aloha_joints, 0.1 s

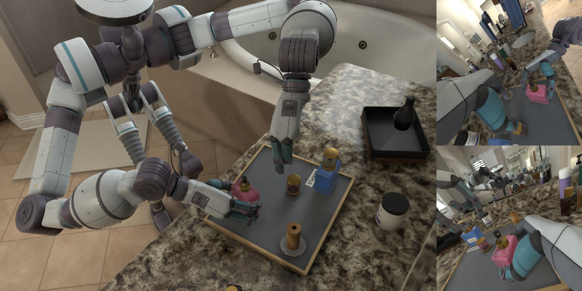R joints 89 38 -45 111 -118 57 -109, 781 25 59, -5 79 -60, 100 7 0, 67, tips 21 13 153, 30 100 154, 6 101 154. L joints 146 48 -96 98 101 -60 6, 802 131 167, 1 -2 -100, -72 70 -2, 34, tips 21 -21 153, 21 -96 155, 9 -55 93. Torso joints 293. Camera 1270 -264 809, -65 31 -69, 52 85 -10
[2.549, 0.836, -1.669, 1.702, 1.762, -1.040, 0.113, 0.28, 0.021, -0.021, 0.153, 0.021, -0.096, 0.155, 0.009, -0.055, 0.093, 1.551, 0.656, -0.777, 1.932, -2.055, 0.989, -1.897, 0.56, 0.021, 0.013, 0.153, 0.030, 0.100, 0.154, 0.006, 0.101, 0.154, 0.293]

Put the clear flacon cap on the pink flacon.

[2.521, 0.873, -1.702, 1.689, 1.740, -1.005, 0.099, 0.29, 0.021, -0.021, 0.153, 0.021, -0.096, 0.155, 0.009, -0.055, 0.093, 1.552, 0.656, -0.777, 1.931, -2.055, 0.989, -1.898, 0.43, 0.022, 0.032, 0.151, 0.029, 0.088, 0.153, 0.006, 0.094, 0.152, 0.292]
